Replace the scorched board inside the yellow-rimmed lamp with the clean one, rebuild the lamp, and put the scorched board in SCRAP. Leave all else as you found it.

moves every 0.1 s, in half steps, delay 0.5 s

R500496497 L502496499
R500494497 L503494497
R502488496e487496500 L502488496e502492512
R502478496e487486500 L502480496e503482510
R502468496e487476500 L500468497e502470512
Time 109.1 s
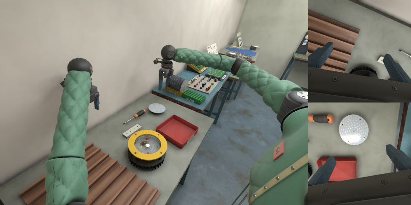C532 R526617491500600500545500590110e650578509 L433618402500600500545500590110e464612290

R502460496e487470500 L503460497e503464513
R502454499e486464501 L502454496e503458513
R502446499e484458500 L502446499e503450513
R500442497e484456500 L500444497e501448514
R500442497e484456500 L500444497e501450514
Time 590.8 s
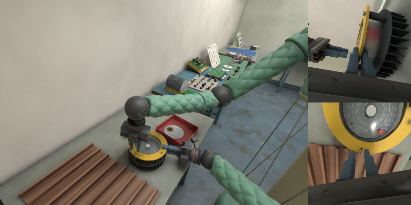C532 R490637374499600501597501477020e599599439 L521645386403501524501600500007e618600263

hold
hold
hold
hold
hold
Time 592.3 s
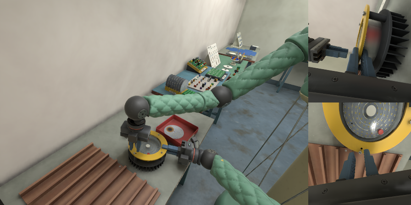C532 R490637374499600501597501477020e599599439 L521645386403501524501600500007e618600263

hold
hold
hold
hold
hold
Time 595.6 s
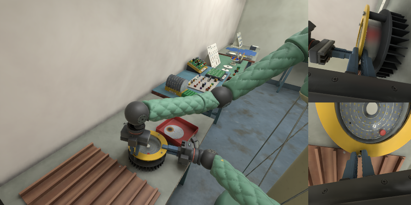C532 R490643373499600501597501477008e599599439 L521645386403501524501600500007e618600263

hold
R504492502
R504488502
R504484502 L501498502
R504482502
R503478500
R501472502
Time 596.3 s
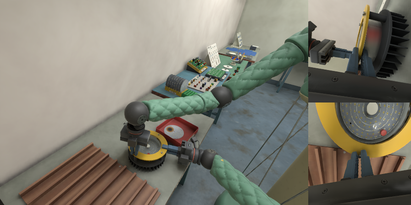C532 R490643373499600501597501477008e599599439 L521645386403500524500600499007e618600263

R501474502
hold
hold
hold
hold
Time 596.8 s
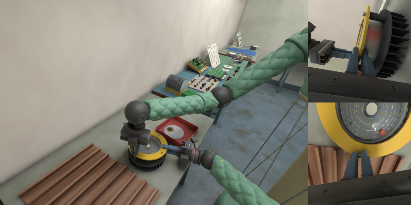C532 R491641373500600501597501477008e599599439 L521644386403500524499600498008e618600263

hold
hold
hold
hold
hold
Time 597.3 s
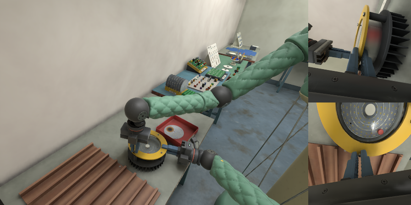C532 R490639373499600501597501477008e598599439 L521644386403499524499600499008e618600263

hold
hold
hold
hold
R501494502500500500500
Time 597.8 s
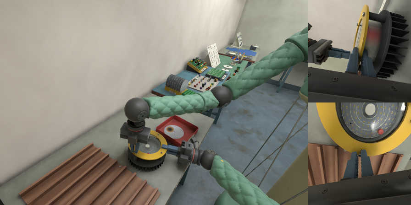C532 R490639373499600501597501477008e598599439 L521645386403499524499600499008e618600263

hold
hold
hold
hold
hold
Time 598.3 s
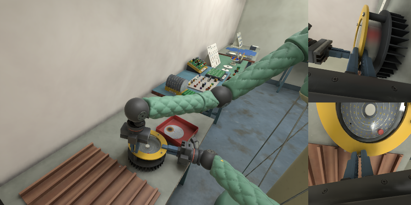C532 R490639373500600501597501477008e598599439 L521645386403500524499600499008e618600263

hold
hold
hold
hold
hold
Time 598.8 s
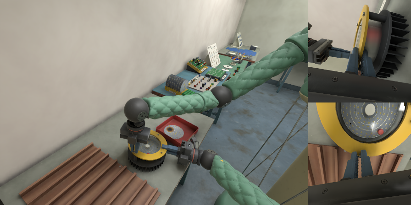C532 R490639373500600501597500477008e598598439 L521645386403500524499600499008e618600263

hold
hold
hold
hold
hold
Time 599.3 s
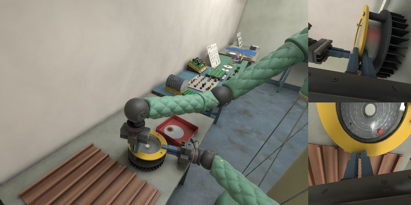C532 R490639373500600501597500477008e598598439 L521645386403500524499600499008e618600263

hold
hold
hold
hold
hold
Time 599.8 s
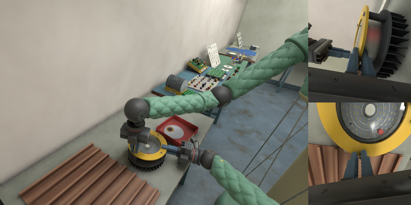C532 R490639373500600501597500477008e598598439 L521645386403500524499600499008e618600263

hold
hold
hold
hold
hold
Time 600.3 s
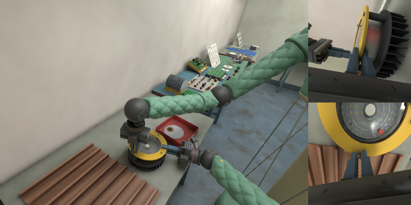C532 R490639373500600501597500477008e598598439 L521645386403500524499600499008e618600263

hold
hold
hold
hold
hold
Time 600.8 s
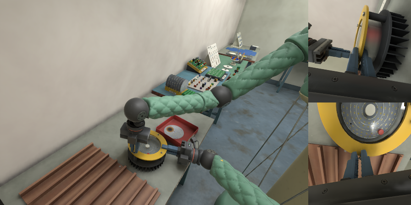C532 R490639373500600501597500477008e598598439 L521645386403500523499600499007e618600263

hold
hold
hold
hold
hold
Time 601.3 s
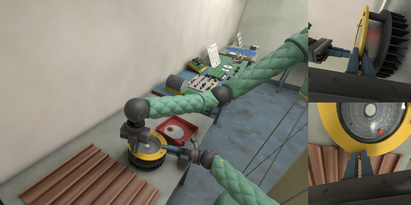C532 R490639373500600501597501477008e598598439 L521645386403500523499600499007e618600263

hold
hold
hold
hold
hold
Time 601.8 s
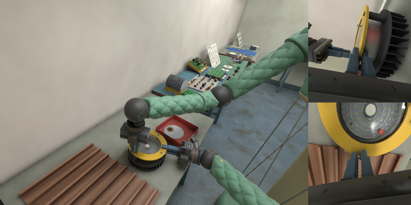C532 R490639373500600501597500477008e598598439 L521645386403500523499600500007e618600263

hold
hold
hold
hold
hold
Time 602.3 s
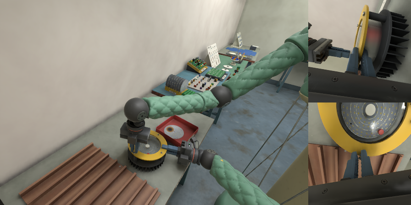C532 R490639373500600501597500477008e598598439 L521645386403500523499600500007e618600263

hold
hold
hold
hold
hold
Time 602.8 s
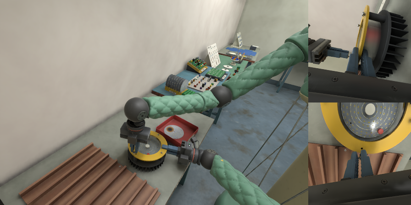C532 R490639373500600501597501477007e598598439 L521645386403501524501600500007e618600263

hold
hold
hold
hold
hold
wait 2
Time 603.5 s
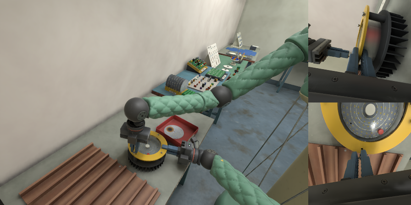C532 R490639373500600501597501477007e598598439 L521645386403501524501600500007e618600263

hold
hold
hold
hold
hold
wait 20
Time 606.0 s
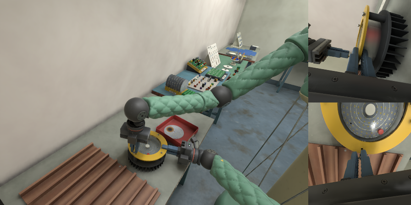C532 R490639373500600501597501477007e598598439 L521645386403501524501600500007e618600263

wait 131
R505496503494500502500
R505496506491500505500 L501496502
R506498508489500506500
R506498508489500506500 L498494501
R505498506488500507500 Le488492504
R505498506488500507500
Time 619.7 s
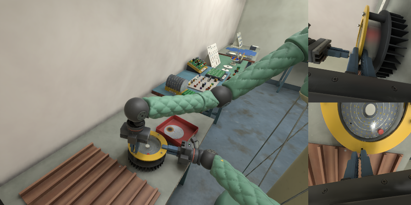C532 R490639373499600499597501477007e599599440 L521645386403501524501600500007e618600263

R505498506489500506500
R505496506489500506500
R505496506488500507500
R506500508489500506500
R504496505493500503500
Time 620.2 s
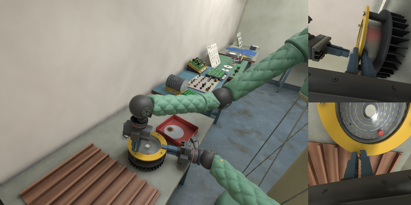C532 R491639374494599490597504477007e602603443 L520645386403501524501600500007e617600263

hold
hold
hold
hold
hold
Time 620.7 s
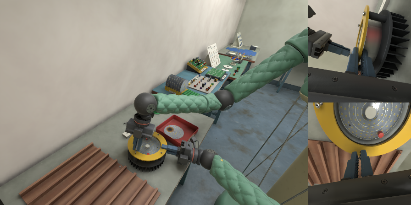C532 R492639376489597481597507476007e608608447 L520645386403501524501600500007e617599263

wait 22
R503502503
R503506503 L503496503
R503508503
R501506502 L503498503
hold
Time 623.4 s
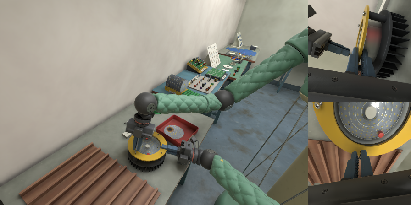C532 R492639376489597480597506476007e608608447 L520645386403501524501600500007e617599263

hold
hold
hold
R504498502
hold
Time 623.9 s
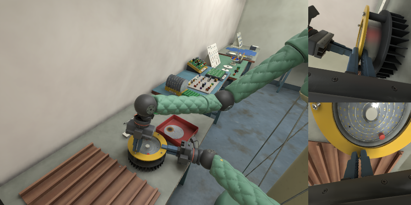C532 R492641376489597480597506476007e608608446 L520645386403501524501600500007e617599263

R503500500
R501500502
R501502502
R503502503
R503502500
R503502500
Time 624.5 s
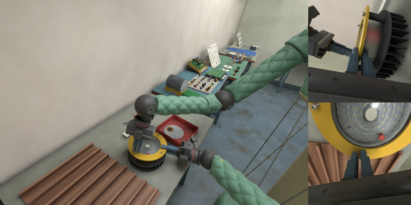C532 R492642376489597480597506476007e609609446 L520645386403501524501600500007e617599263

hold
hold
hold
hold
hold
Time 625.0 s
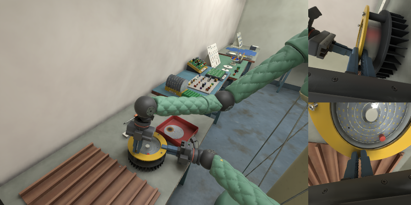C532 R492643376489597480597506476007e609609446 L520645386403501524501600500007e617599263

hold
hold
hold
hold
hold
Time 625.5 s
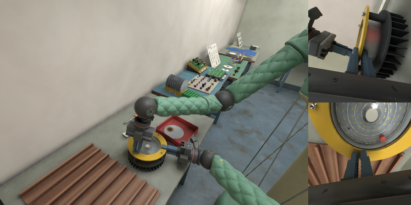C532 R492643376489597480597507476007e609609446 L520645386403501524501600500007e617599263

hold
hold
hold
hold
hold
hold
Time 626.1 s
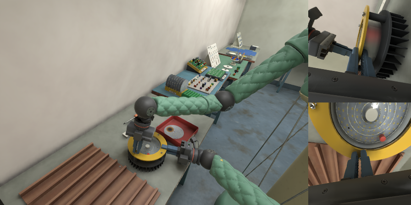C532 R492643375489597480597507476007e609609446 L520645386403501524501600500007e617599263

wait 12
R503496503500500500511
hold
hold
hold
hold
hold
hold
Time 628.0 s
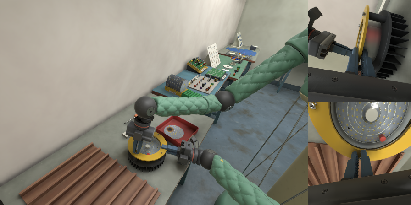C532 R492643376489597480597506476007e609609446 L520645386403501524501600500007e617599263

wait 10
R501480504500498500500
R500466510503494500500
R500470523506484501500e473476517
R501490536509472498500
R497496544509468498500
R497496544509466498503
R498498542510466500500
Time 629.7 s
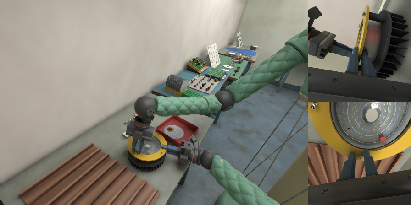C532 R492641376489597480597507477018e608608447 L520645386403501524501600500007e617599263

R498496542512466498500 L503496500500502500500
R497496544512468498500
R498498542509468498500
R497498544509466498500 L503496503
R497496547512468498503
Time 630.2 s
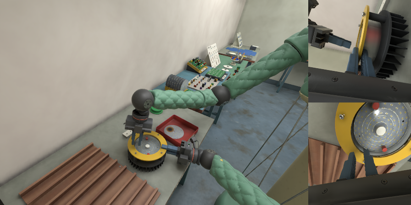C532 R491639385494599486600506503021e603603456 L520645386403501524501600500007e617599263

R498496542512468498500
R499498540509470498500e479472522
R497496525506480501500
R500496513503492500500
hold
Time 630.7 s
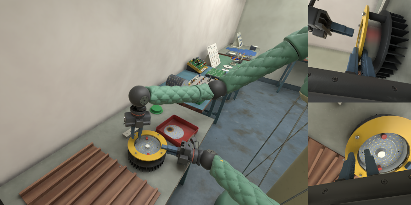C532 R489639396498600494594503533021e599598463 L520645386403501525501600500007e617599263

R503496500
hold
hold
hold
hold
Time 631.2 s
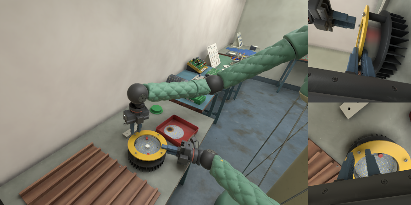C532 R489639403500600500587500550024e597595468 L521645386403501525501600500007e617599263

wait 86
R503508503500500500497
R503518503
R503520503
R503514503
hold
R503500503498500501500
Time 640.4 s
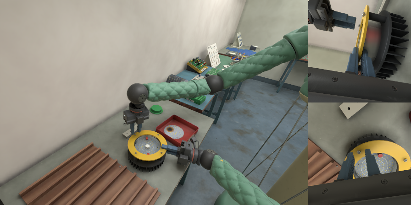C532 R489639403500600500587500550024e598595468 L521645386403501525501600500007e617599263

R503496503498500501497
hold
R503496500500500500497
hold
R501496502500500500497
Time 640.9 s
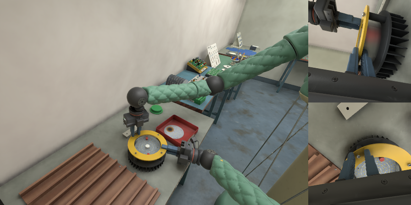C532 R489644403500600500587500550021e598596467 L521645386403501525501600500007e617599263

hold
R501496502500500500497
hold
R504496502500500500497
hold
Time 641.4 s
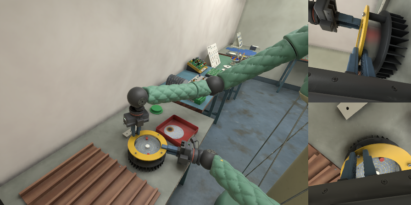C532 R489644403500600500587500550012e598597467 L521645386403501525501600500007e617599263

hold
hold
hold
hold
hold
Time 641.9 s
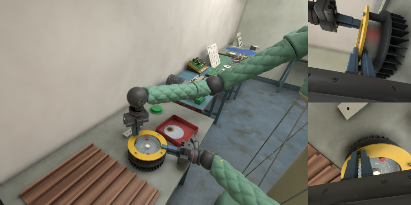C532 R489644403500600500587500549007e598596467 L520645386403501525501600500007e617599263

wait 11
R504496502500500500513
hold
hold
hold
hold
R501498502
hold
hold
hold
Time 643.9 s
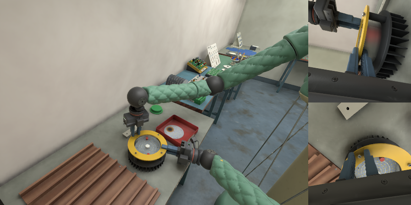C532 R489644403500600500587500549020e599597467 L521645386403501525501600500007e617599263

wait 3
R503482503 L501496502500500500523
R502468506500502500503
R500468526500514500500
R501482548500528500503 L504498502
R499492562498534501500
R497494567498536501503
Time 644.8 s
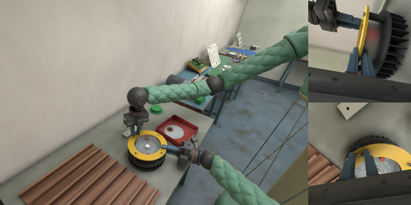C532 R489643403500600500587500549020e598596467 L520645386403501525501600500016e617599263

R497496567500538500500e503498516
R497498567502538499504e501494517
R499498565500536500500
R500498567500536500503
R499496565500536500500
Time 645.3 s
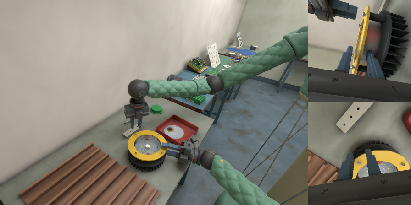C532 R488639414499600500596501529029e601598472 L521645386403501525501600500030e617599263

R498496564500538500503
R498496564500538500500
R499498565500536500503
R499498565501536502500
R499498562501536502504e496492511
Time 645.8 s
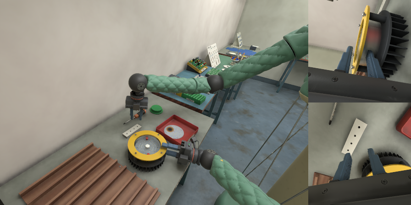C532 R487639431500600500600500495036e604599479 L521645386403501525501600500030e617599262

R498498564500536500500
R498500564500536500503
R499508562500536500500
R498518561500534500500
R499548547500526500500
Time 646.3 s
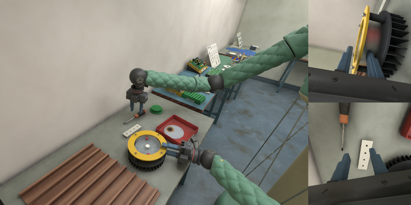C532 R486639448500600500593501462046e607600483 L521645386403501525501600500030e617599263

R500572528501516502500
R503552510503508500500
R503516503
hold
hold
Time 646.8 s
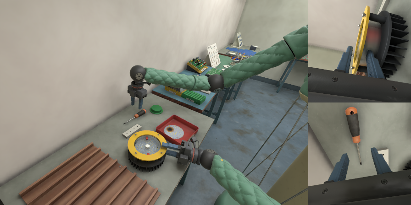C532 R484644464500600500577500436049e609601486 L521645386403501525501600500030e617599263

hold
hold
R500496497
hold
hold
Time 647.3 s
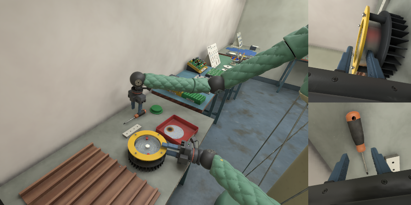C532 R484651465500600501575501434049e610603485 L521645386403501525501600500030e617599263

hold
R507502499e489492499
R510510500
R508526501
R504538502
R503542500
R503536500
